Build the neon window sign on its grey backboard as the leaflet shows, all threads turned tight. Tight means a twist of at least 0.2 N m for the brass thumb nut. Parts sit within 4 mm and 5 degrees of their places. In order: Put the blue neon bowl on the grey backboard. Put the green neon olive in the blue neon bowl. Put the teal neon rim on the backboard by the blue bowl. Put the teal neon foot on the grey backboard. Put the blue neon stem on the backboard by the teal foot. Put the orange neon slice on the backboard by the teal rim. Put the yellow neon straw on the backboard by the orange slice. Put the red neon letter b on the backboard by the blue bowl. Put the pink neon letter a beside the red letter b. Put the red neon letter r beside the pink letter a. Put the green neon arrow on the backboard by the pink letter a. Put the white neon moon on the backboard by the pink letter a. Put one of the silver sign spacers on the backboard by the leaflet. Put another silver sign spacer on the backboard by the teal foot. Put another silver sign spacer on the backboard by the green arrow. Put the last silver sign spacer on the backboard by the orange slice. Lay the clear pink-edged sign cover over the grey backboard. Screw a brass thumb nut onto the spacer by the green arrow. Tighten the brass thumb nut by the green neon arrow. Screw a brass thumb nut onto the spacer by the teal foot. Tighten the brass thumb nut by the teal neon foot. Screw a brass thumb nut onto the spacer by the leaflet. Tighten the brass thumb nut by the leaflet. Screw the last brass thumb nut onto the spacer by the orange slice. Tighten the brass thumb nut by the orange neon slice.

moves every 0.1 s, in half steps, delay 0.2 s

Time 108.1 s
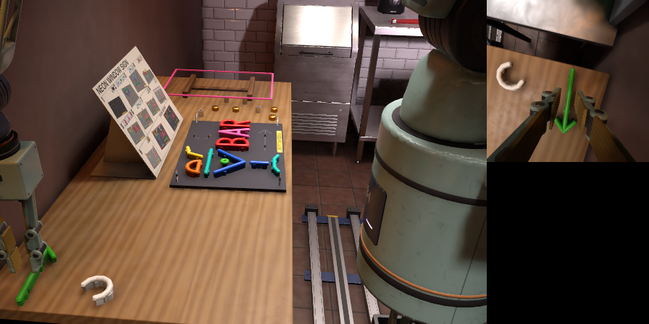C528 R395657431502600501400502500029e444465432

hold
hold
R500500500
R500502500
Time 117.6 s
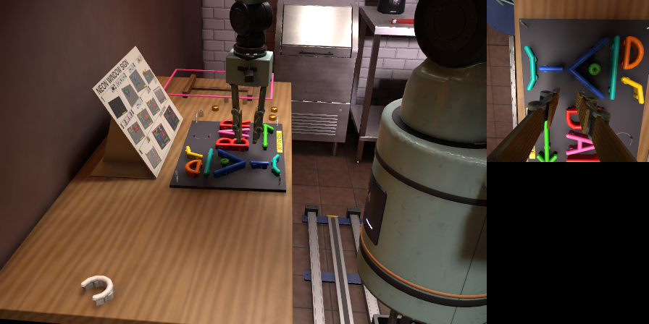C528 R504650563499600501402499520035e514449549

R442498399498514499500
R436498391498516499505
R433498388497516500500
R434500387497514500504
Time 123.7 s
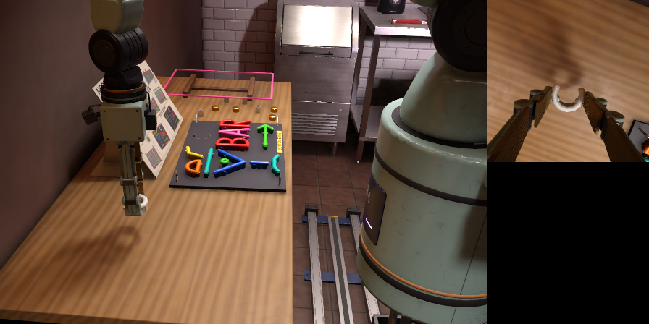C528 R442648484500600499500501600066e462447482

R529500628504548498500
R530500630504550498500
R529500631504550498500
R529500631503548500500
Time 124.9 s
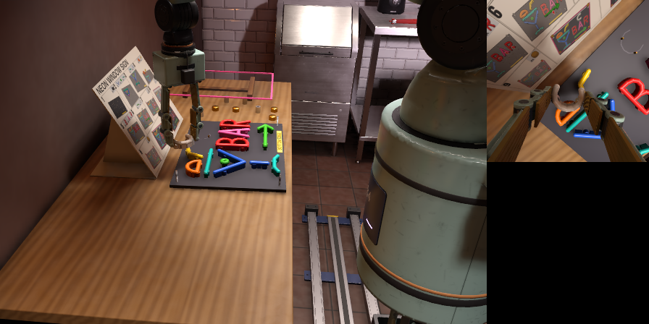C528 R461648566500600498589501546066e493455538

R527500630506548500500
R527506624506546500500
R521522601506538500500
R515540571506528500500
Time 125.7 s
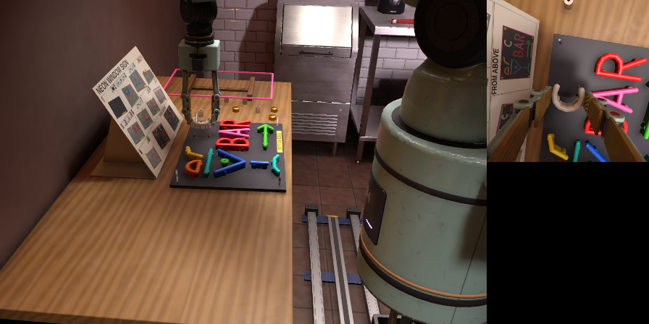C528 R469655606500600498600500495066e505469557

hold
hold
hold
R497504500
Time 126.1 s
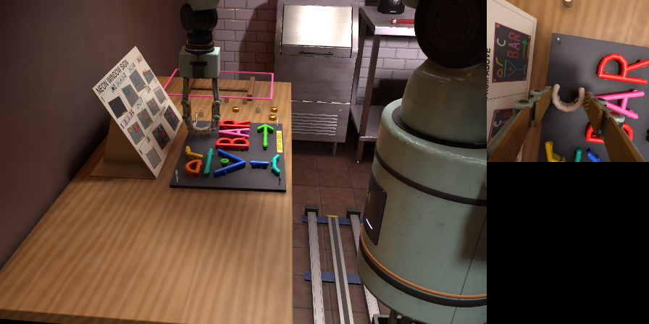C528 R469659606500600500600500495066e504472558

R497510500500502500500
R497512500
R500510500
R500510500
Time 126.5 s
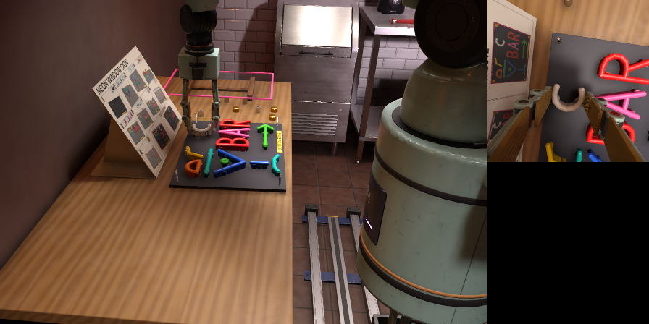C528 R469660606500600500600500494066e503473558

R500512500
R499510502
R499508502
hold
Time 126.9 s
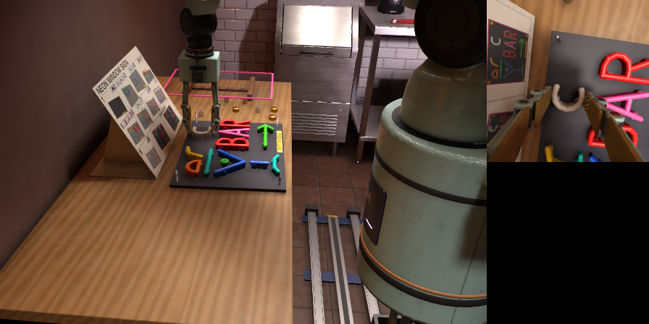C528 R469663606500600500600500494066e503475559

hold
hold
R500502500500500500510
R500502500500500500506
hold
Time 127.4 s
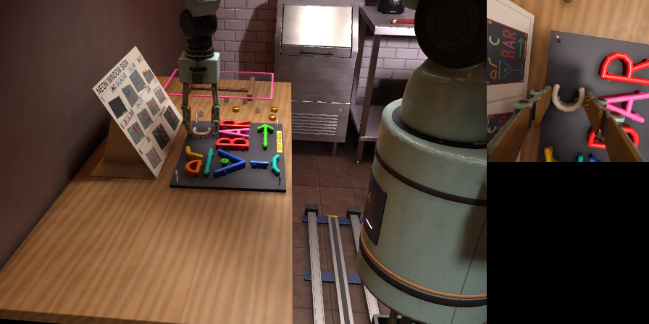C528 R469663606500600500600500495066e502476559

hold
hold
hold
R500492500
R500480500
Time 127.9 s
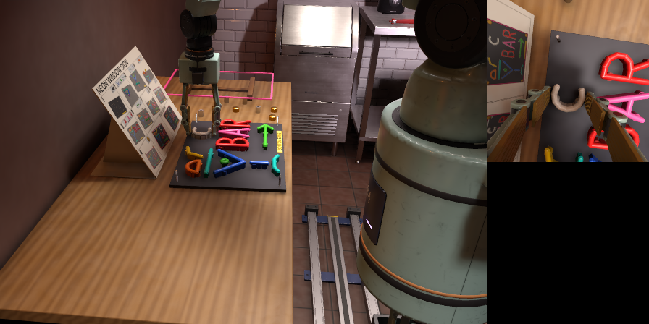C528 R469664606500600500600500495072e502476559

R499462504
R498442511
R497440534500500500490
R493460568
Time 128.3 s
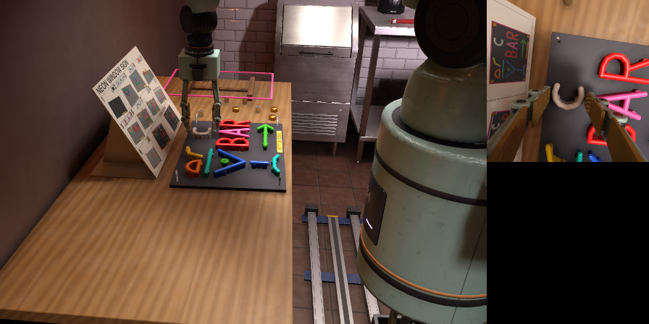C528 R469660606500600500600500495072e503472558

R490484600497500500481
R488498617
R490500621500500500485
R489502626
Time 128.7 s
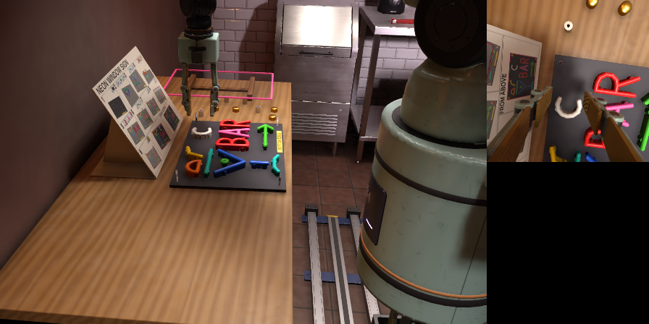C528 R468650622500600499600500495053e508475563

R489512616504500501493
R491524598
R492538567
R497542534
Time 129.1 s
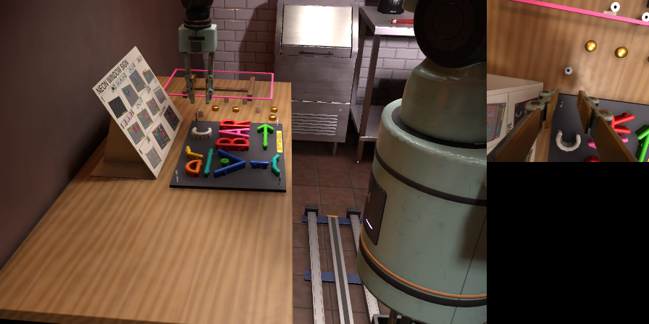C528 R466650644501600498600499495037e511488570

R501534511
R500516503
hold
hold
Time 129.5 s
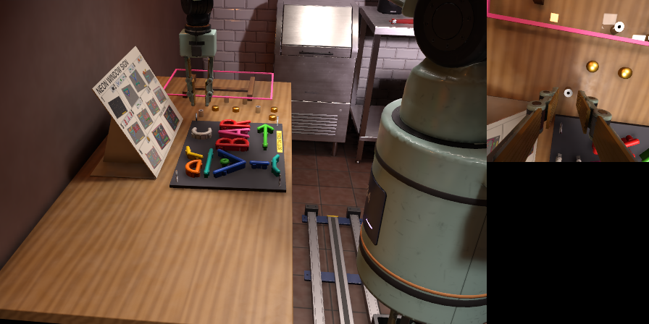C528 R465657653501600498600499495037e511501574

R498502499
hold
hold
hold
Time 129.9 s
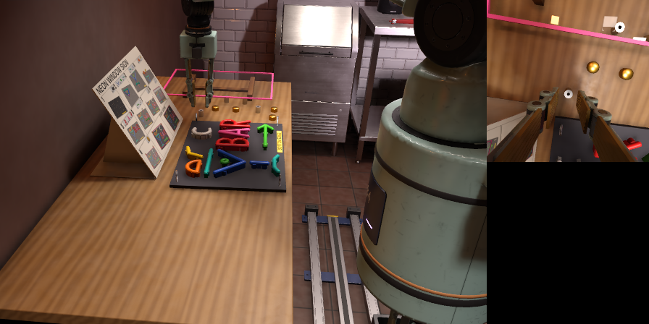C528 R465658653500600500600500495037e511500574

R500502500
hold
hold
hold
R503514500
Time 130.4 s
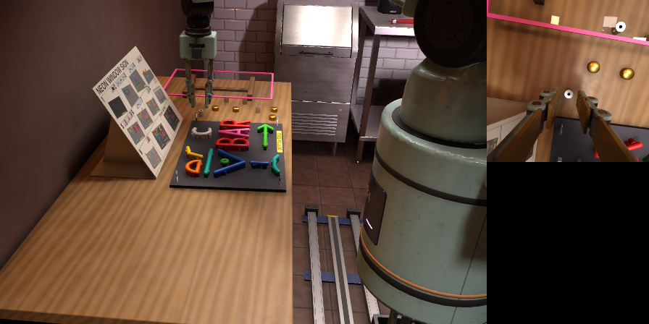C528 R465658653500600500600500495037e511500574

R504530501
R504542501
R500538500
R500522500
R500508500
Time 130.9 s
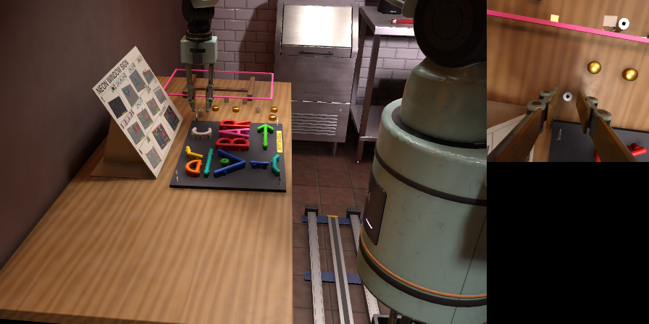C528 R465664653500600500600500495037e511504575

R500500500
R500500500500500500471
hold
R500500500
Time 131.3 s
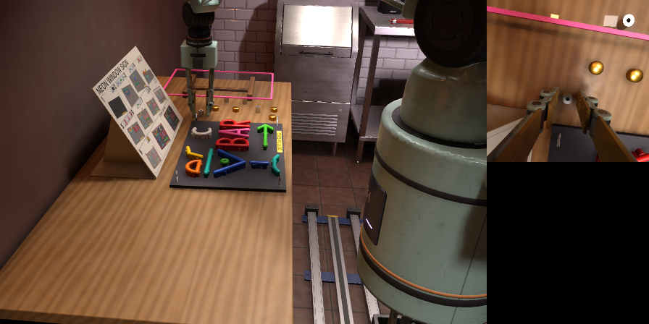C528 R465667653500600500600500495037e510506575

hold
hold
hold
hold
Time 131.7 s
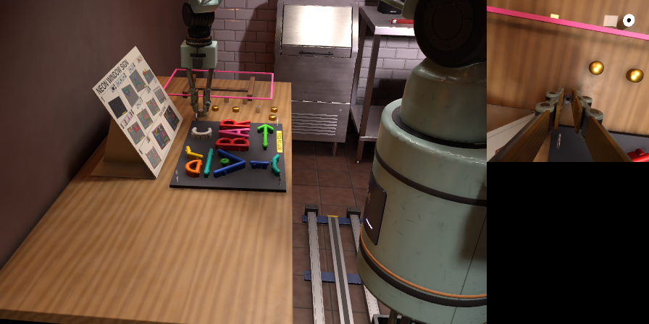C528 R465667653500600500600500495017e510506575

hold
hold
hold
R502498501
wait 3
R500488500
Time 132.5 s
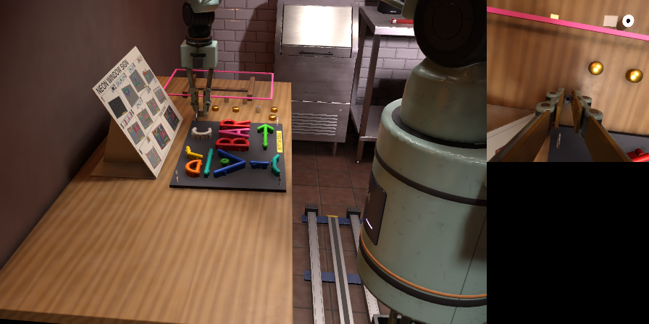C528 R466666654500600500600500495016e511506575

R500472500
R500450500
R500434497
R499424492
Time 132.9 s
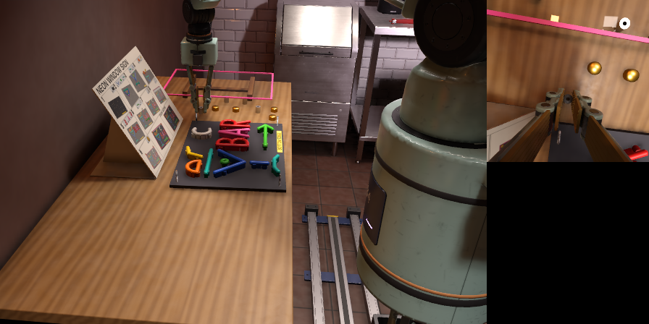C528 R466663654500600500600500495016e511504575

R499428480
R494450449
R489474419
R488498410498500499500
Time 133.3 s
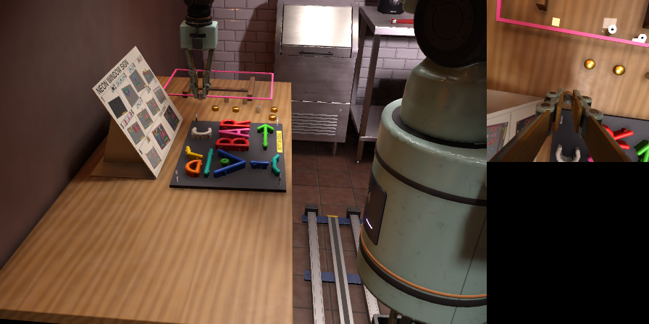C528 R465648650500600501600501495016e512490571

R489514421
R494524455
R498528485
R500520500
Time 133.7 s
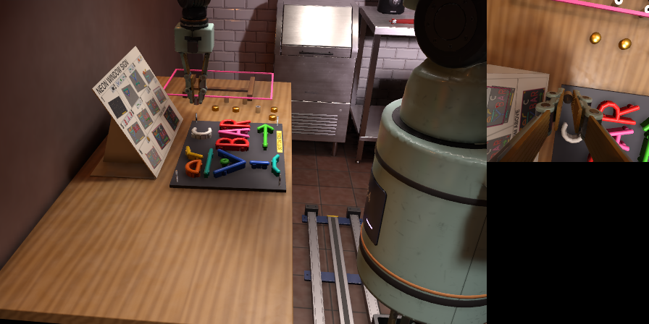C528 R463649633500600502600500495016e507478564

R500514503
hold
hold
hold
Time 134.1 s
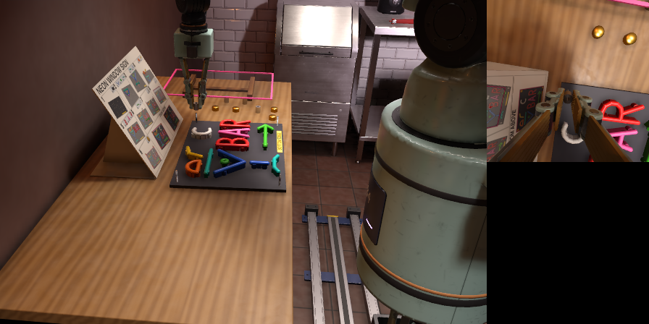C528 R463652633500600500600500495016e507482565

hold
R500506497
R498512496
R500514497
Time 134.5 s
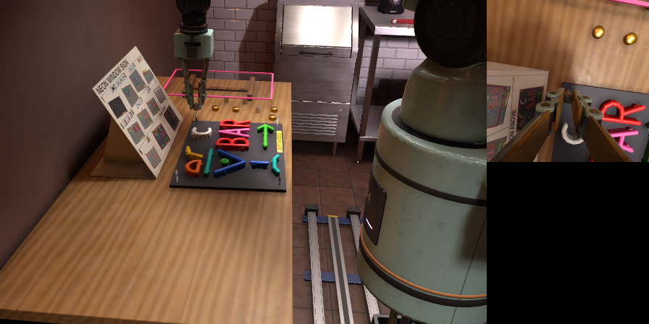C528 R463652633500600500600500495016e507481565

R500512500
R500510500
R500512500
R500512500
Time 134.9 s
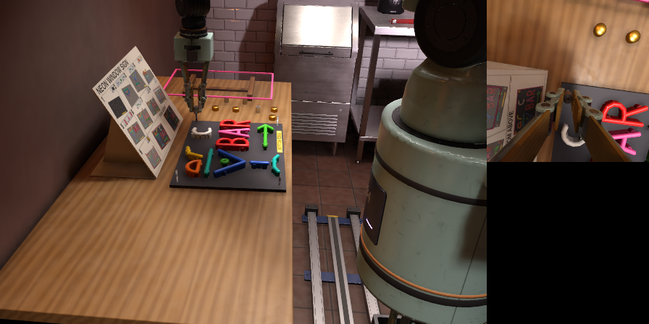C528 R463655632500600500600500495016e506483565

R500510500
hold
hold
hold
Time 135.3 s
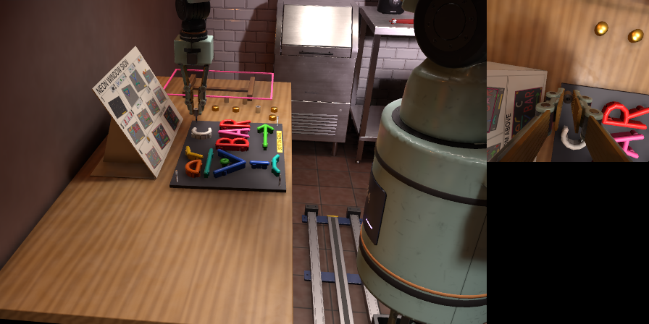C528 R463657632500600500600500495016e506485566

R500510500
R500518500
R500526500
R500526500
R500522500
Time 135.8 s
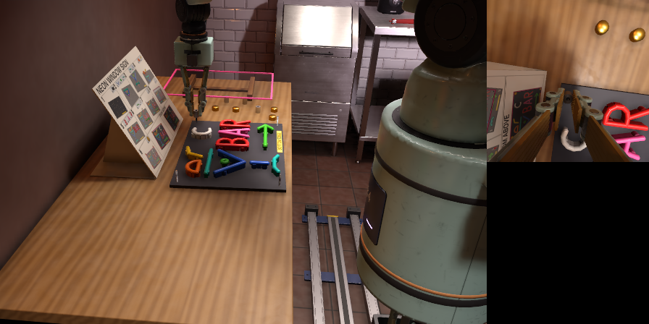C528 R463659632500600500600500495016e506488567

R499514502502500501500
hold
hold
R501500498
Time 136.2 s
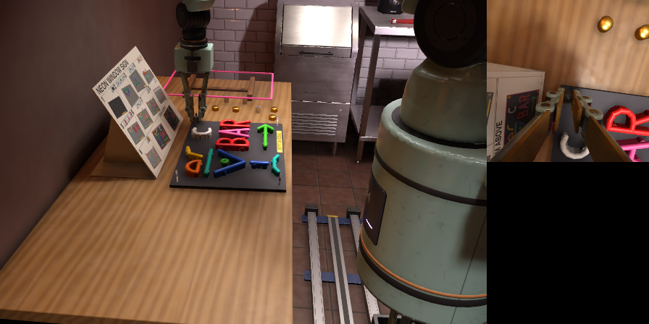C528 R463663632500600500600500495016e505490567

hold
R500500500500500500511
hold
hold
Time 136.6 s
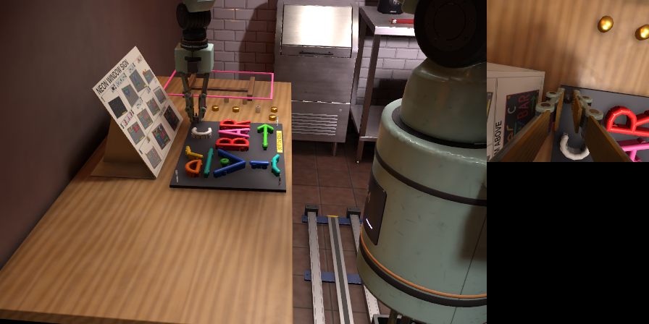C528 R463663632500600500600500495016e505490567

hold
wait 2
R500498500
R500488500
R500472500
